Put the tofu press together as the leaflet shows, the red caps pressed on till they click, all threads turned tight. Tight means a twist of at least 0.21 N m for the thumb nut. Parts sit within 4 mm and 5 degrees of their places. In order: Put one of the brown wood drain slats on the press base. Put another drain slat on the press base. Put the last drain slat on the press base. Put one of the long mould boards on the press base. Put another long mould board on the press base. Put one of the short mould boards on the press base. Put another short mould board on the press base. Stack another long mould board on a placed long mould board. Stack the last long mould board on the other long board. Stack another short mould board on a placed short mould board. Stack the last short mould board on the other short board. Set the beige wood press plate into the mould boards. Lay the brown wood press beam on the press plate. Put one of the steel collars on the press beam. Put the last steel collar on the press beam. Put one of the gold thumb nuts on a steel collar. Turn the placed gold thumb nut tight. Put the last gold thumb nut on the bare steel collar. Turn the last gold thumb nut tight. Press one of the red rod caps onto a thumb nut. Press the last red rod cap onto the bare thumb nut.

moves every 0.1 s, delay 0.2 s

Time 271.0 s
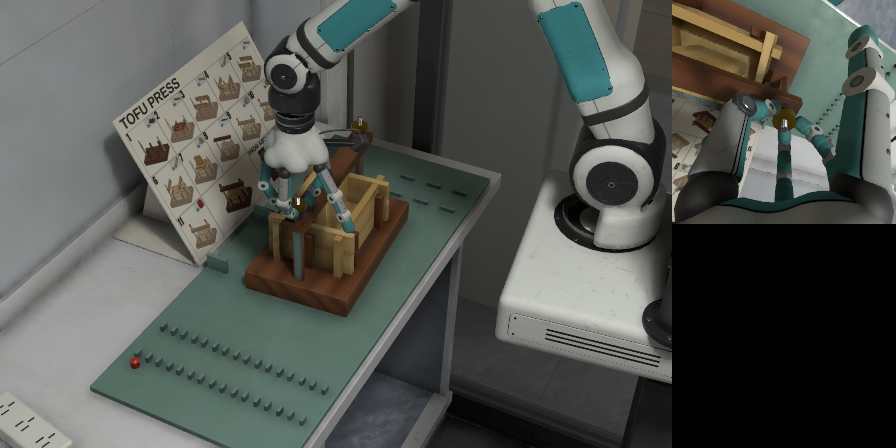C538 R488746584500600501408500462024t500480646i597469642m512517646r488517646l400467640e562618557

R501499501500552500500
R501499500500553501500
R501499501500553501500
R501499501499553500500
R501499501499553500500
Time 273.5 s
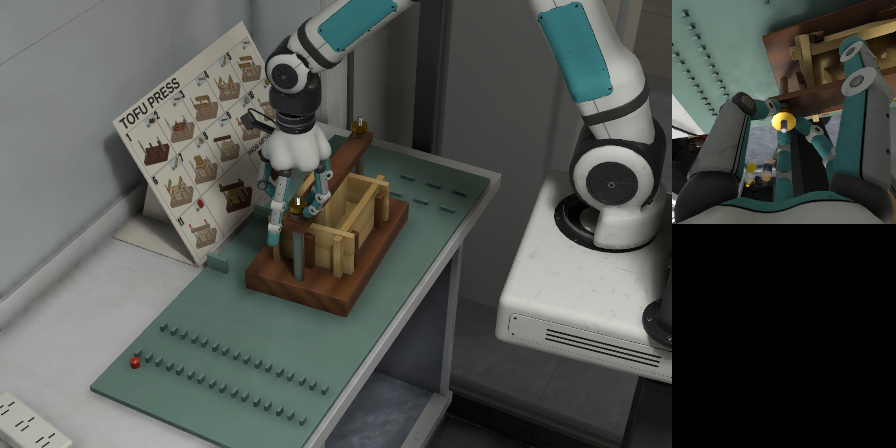C538 R488746584500600500600500504027t500479646i591471644m512518645r487517647l405470643e562618558

R502499501500449500500t500499500m502500500r499501500
R502499501500449500500m501501500r499501500
R501499500500449500500m501500500r499501500
R501499500499449500500m499499500
R501499500499449500500t500499500i505498497m499500500l496498498
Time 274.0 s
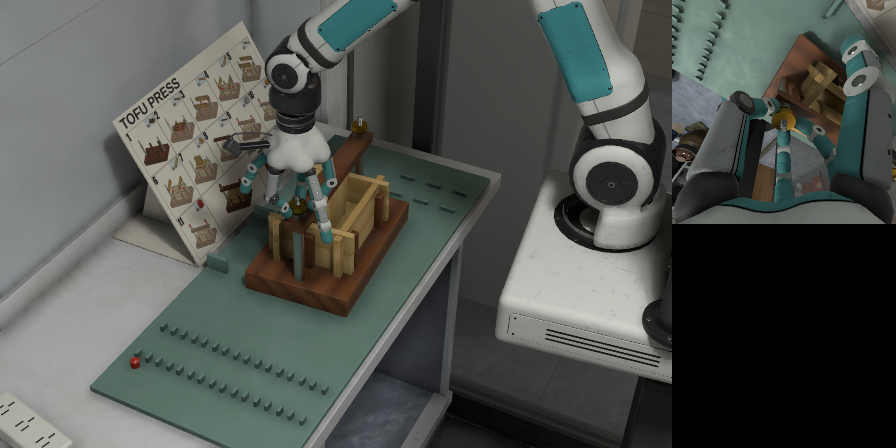C538 R488746584500600500555500583030t500477646i591471644m514519646r486519647l404469642e562618557

R501499501500450500500t500498500i513495492m500501500r500501500l490496493
R502500501500450500500i516494490m501502501l489496492
R502500500500449500500i514495490l489496491
R501499500500449500500t500499500i509497493r499501500l492497493
R501499501500449500500i506498495l494498495
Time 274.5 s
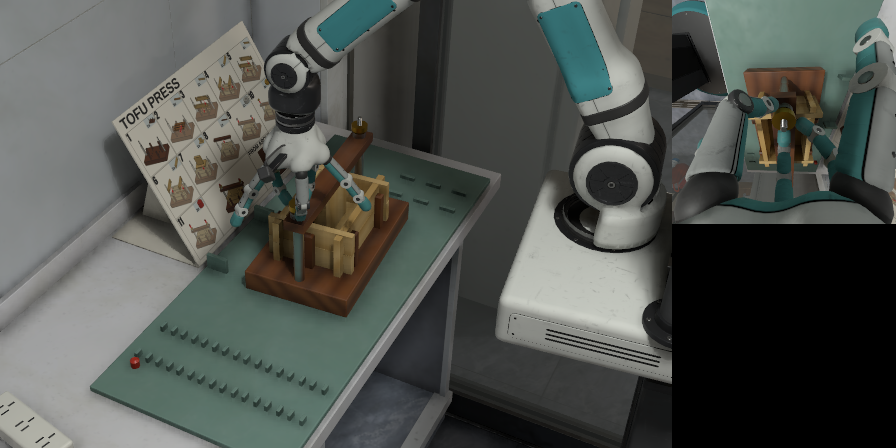C538 R488746584501600500462500593033t500476646i606465635m514520646r486520647l394465635e561618558

R501499501500449500500
R501499500500449500500
R501499500500450500500i501500499
R501499501500450500500
R501499501500449500500
